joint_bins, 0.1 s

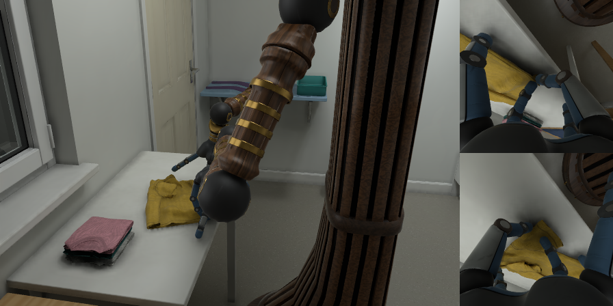R joints 78 50 -135 123 23 -80 -23, 419 -194 820, 17 0 -98, 1 100 0, 29, tips 0 -24 179, 146 0 158, 0 24 179, -146 0 158. L joints 61 39 -138 123 8 -92 88, 376 58 824, 30 5 -95, -95 -7 -30, 0, tips 0 11 175, 116 0 177, 3 -8 173, -116 0 177. Torso joints 510. Base. Camera 85 1178 1521, 17 -91 -38, -98 -18 -1

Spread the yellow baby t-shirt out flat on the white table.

128 127 128 127 128 128 128 28 128 131 126 126 128 130 128 123 126 130 128 129 128 128 128 128 128 128 128 0 128 128 128 128 128 128 128 128 128 128 128 128 128 128 128 128
